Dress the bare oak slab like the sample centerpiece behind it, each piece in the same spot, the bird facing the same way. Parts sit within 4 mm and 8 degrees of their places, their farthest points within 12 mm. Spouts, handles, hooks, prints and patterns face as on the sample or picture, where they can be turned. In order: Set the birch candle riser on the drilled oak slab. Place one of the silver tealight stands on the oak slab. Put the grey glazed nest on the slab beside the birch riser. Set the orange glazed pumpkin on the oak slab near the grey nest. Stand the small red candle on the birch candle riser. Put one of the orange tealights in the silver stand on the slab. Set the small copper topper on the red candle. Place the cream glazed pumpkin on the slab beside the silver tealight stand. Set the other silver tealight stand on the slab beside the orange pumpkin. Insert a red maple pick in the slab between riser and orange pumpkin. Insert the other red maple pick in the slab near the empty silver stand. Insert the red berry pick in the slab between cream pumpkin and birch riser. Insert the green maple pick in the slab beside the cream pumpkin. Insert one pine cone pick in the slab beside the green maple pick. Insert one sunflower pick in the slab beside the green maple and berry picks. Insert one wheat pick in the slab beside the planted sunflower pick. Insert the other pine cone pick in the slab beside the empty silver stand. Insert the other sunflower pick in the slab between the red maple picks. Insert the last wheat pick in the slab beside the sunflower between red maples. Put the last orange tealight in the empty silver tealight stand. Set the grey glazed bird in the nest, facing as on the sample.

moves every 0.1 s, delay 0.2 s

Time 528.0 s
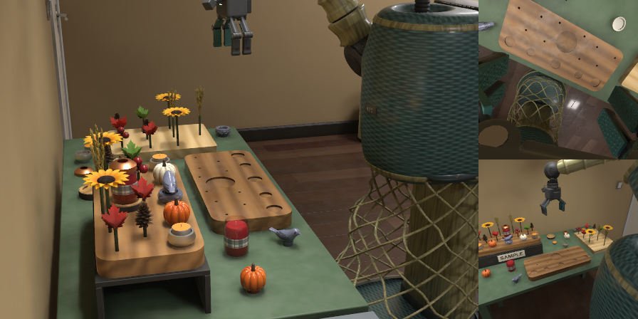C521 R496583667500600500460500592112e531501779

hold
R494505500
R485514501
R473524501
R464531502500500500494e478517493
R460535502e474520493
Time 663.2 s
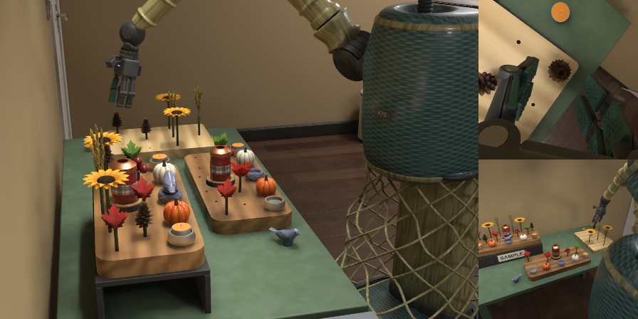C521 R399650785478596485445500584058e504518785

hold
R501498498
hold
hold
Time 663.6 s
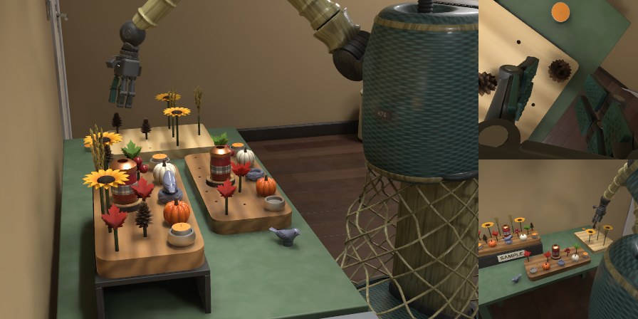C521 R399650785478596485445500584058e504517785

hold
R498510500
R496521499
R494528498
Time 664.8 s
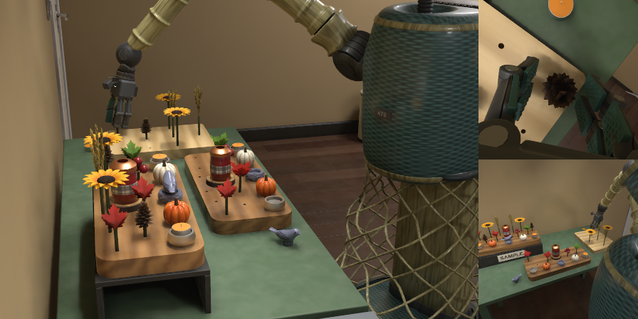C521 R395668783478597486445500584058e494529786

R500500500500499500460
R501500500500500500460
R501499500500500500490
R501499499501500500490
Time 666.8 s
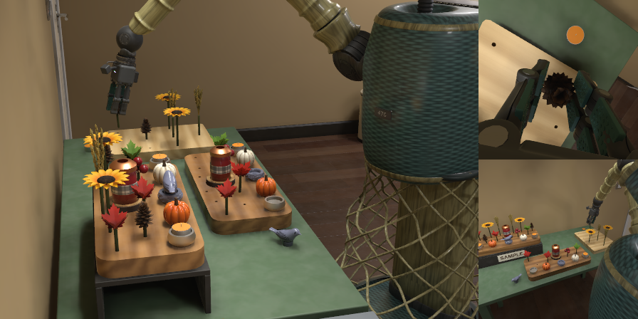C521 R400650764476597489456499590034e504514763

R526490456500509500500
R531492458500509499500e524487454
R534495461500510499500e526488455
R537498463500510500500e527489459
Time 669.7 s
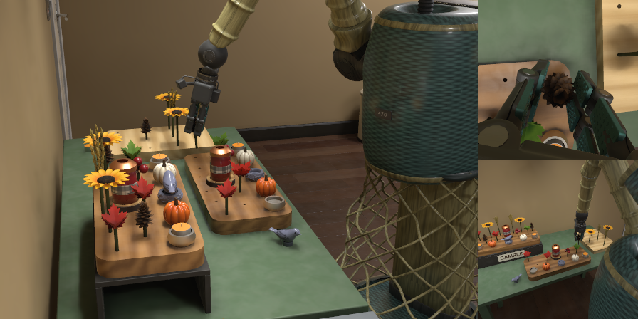C521 R467653719473596503512500599034e547497712

R501513499498500505500
R500510499
R498507499
R498506499
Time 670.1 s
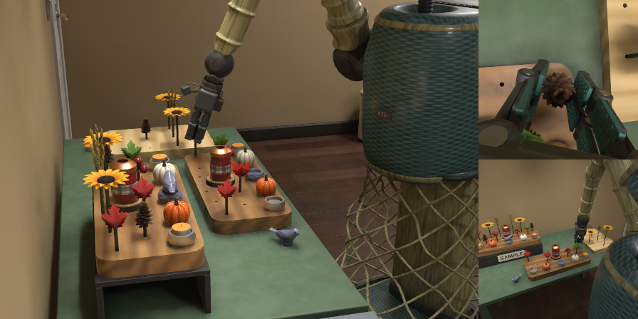C521 R467659719467594500511504599034e540497720

R500504500
R500502500
hold
hold
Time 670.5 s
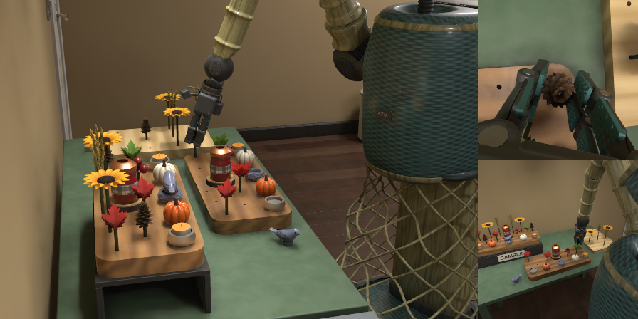C521 R467661719467594500511504599034e537498721

R501505499
R501510500
R500512500
R500511500
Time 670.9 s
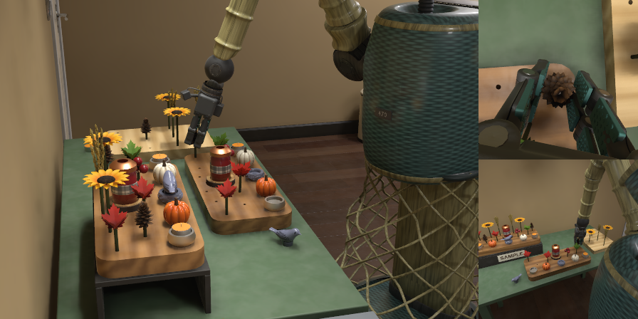C521 R467663719467594500511504599034e535499721

R500507500
R500503500500500500522
R500501500
hold
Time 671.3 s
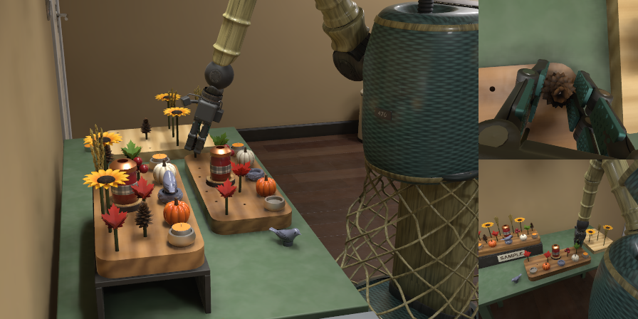C521 R467666719467594500511504599036e531501722

hold
R501497500
R501488500
R500477500
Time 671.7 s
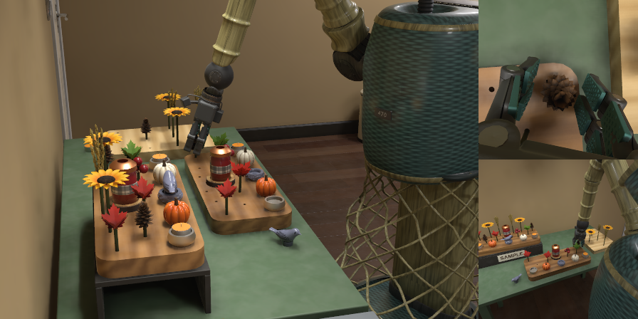C521 R467666719467594500511504599056e531501722

R500464500
R499456503500501500521
R493459515501506499500
R487466528501511498538e528499476
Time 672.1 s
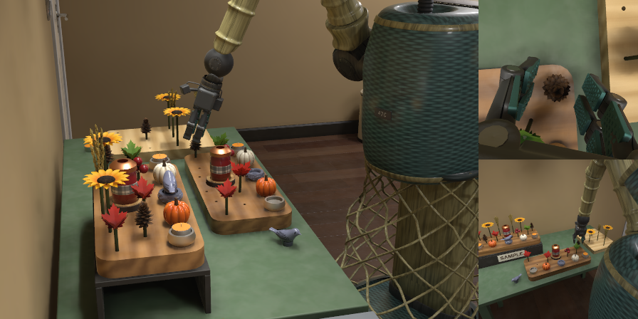C521 R466652720467594500512504599060e547494719

R482475536501513497500e512505479
R481482541501514497522e498509482
R480490543501515497500e486512486
R480498541501514498500
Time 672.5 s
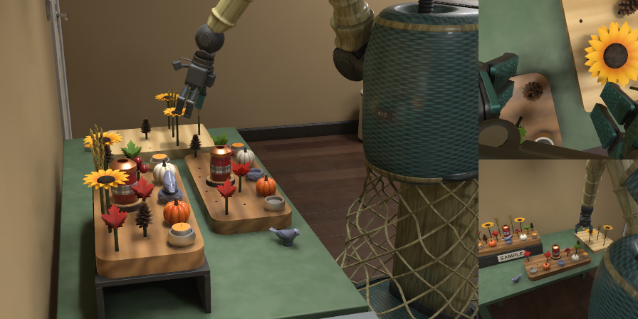C521 R459640735471596507530502595107e553495711

R485507530502510498500
R490511518501505499500
R496507507501502500500
hold
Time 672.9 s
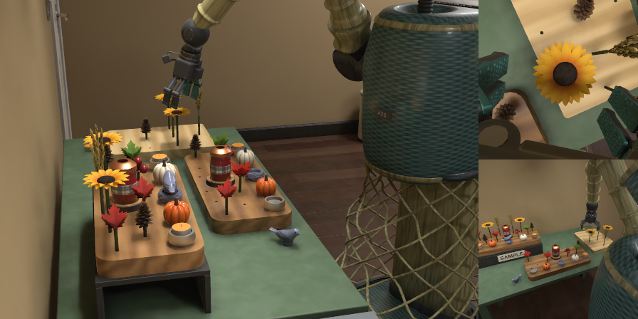C521 R452642748476596511544500590112e544499710

hold
hold
R499509503
R497518505
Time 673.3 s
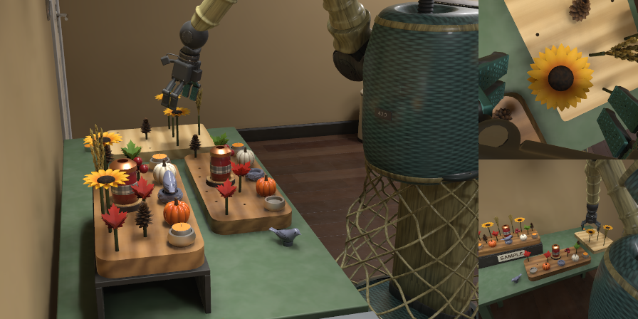C521 R452642748476596512545500590112e543500709

R496521505
R496518503
R498511501
R499505500
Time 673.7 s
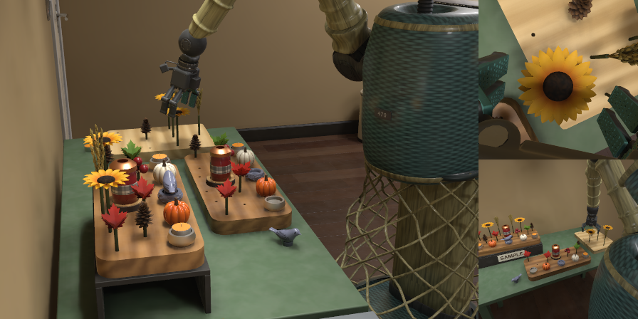C521 R451650751476596512545500589112e535502713

R500502500
hold
hold
R500500500500500500460
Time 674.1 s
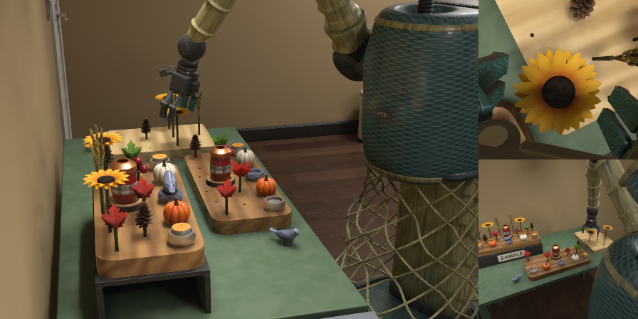C521 R450652751476596512545500590112e534503714

R500500500500500500460
R500500500500500500460
R501499500500500500460
R501499500500500500490
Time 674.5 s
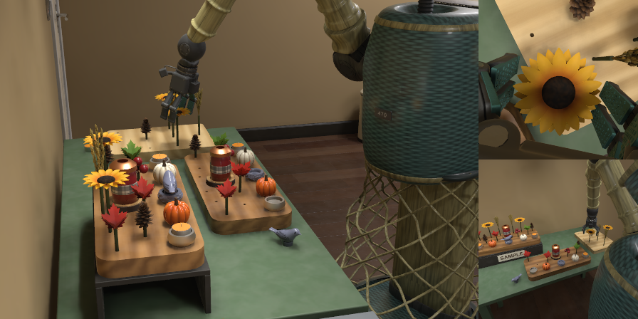C521 R450652751476596512545500590089e534503714

R501500500500500500490
R501500500500500500490
hold
hold
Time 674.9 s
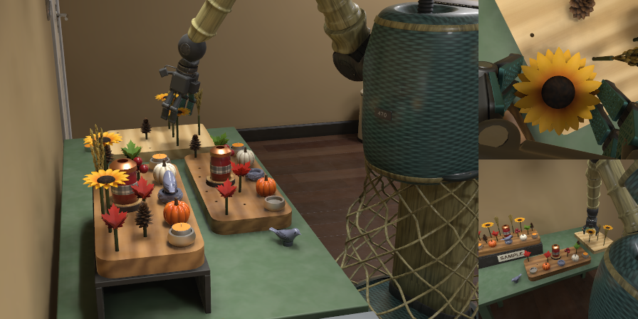C521 R450652751475596512545500589089e534503715

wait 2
R500489500
R500479499
R500472495500499500500
R499471488500496500500
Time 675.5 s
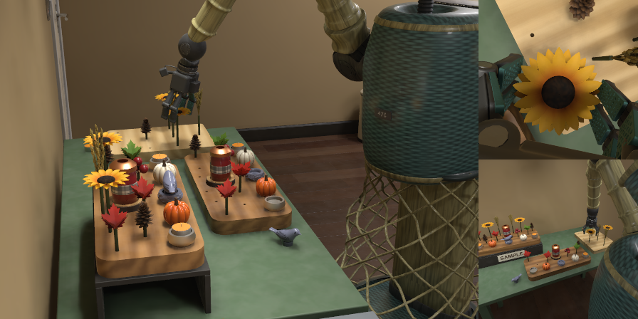C521 R450649751475596512545500590089e537501713

R495474473500491500500
R493479459500486500500e521496488
R496484451500484500500
R502489448500483500500
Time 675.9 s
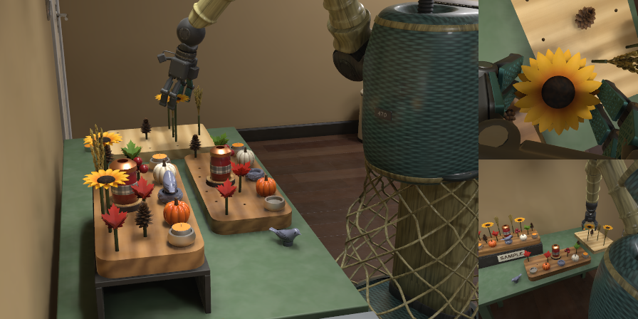C521 R449637742474596510536500593089e547499708

R509493449499483500500
R515497451499483500500
R522499453499483500500
R528500455499483500500
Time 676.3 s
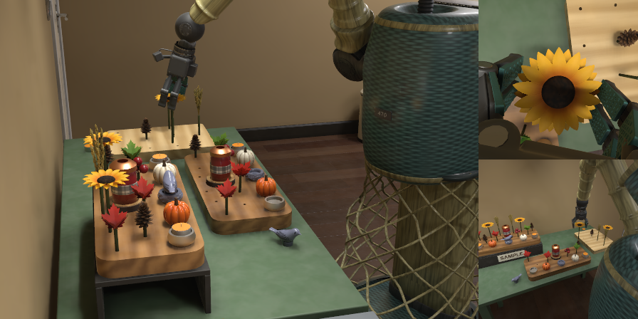C521 R451633720472596504511499599089e556496706

R533500460499483499500
R535501466499485499500e520490508
R527506476499489500500
R517511486499493499500
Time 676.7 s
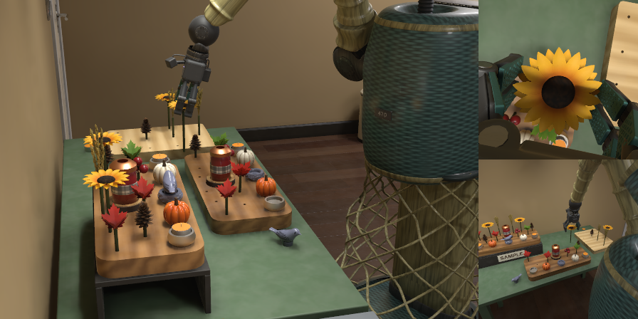C521 R464633701472596497485499599089e566492708

R507509494
hold
R501500500500500500500
hold
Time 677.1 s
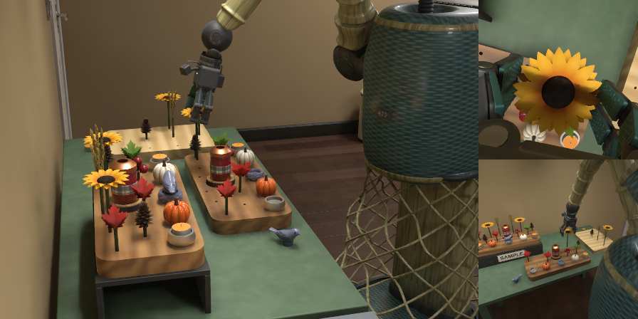C521 R470636696474596493477500597089e565492710

hold
R501506501
R503513502
R503515503
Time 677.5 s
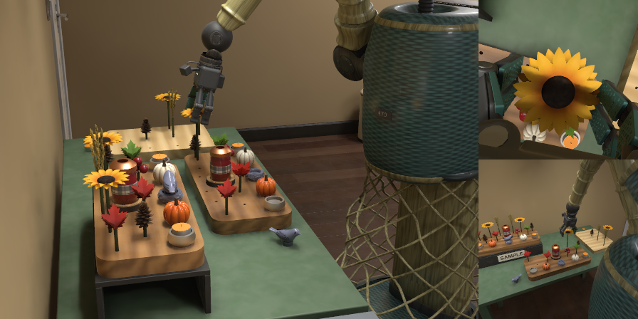C521 R470636696473596493477500597089e564492710

R503513503
R501510502
R499508500
R499506499
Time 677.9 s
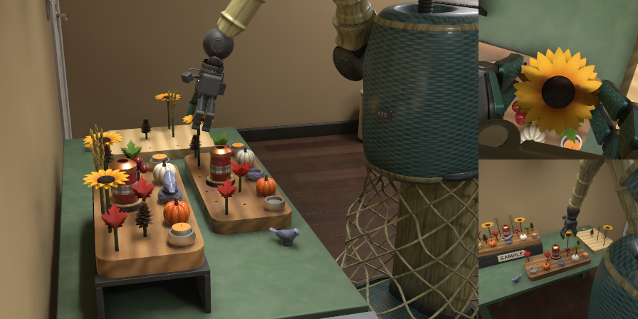C521 R471643697473596493477500597089e559493711

R500504499
hold
R501500500
hold
